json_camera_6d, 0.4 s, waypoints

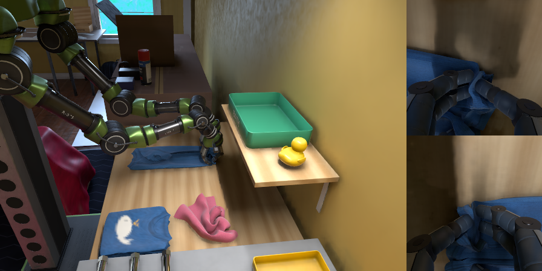R 36 115 1282, -6 83 55, -97 8 -22, 3, tips 0 -10 142, 12 10 144, -12 11 144. L 30 60 1374, -6 88 47, 99 -1 16, 1, tips 0 9 142, 12 -9 144, -12 -9 144. Base. Camera 776, 2 -86 -51
{"right": {"position": [0.036, 0.115, 1.282], "rotation": [0.223, 0.552, -0.803, -0.973, 0.077, -0.217], "gripper": 0.003, "thumb": [0.000, -0.010, 0.142], "index": [0.012, 0.010, 0.144], "middle": [-0.012, 0.011, 0.144]}, "left": {"position": [0.030, 0.060, 1.374], "rotation": [-0.145, -0.472, 0.870, 0.987, -0.013, 0.157], "gripper": 0.001, "thumb": [0.000, 0.009, 0.142], "index": [0.012, -0.009, 0.144], "middle": [-0.012, -0.009, 0.144]}, "base": [0.000, 0.000, 0.000]}

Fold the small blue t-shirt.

{"right": {"position": [0.030, 0.119, 1.283], "rotation": [0.223, 0.552, -0.803, -0.973, 0.072, -0.221], "gripper": 0.000, "thumb": [0.000, 0.013, 0.129], "index": [0.012, -0.008, 0.136], "middle": [-0.012, -0.008, 0.136]}, "left": {"position": [0.025, 0.063, 1.375], "rotation": [-0.144, -0.472, 0.870, 0.987, -0.010, 0.159], "gripper": 0.000, "thumb": [0.000, -0.012, 0.130], "index": [0.012, 0.008, 0.136], "middle": [-0.012, 0.007, 0.136]}, "base": [0.000, 0.000, 0.000]}
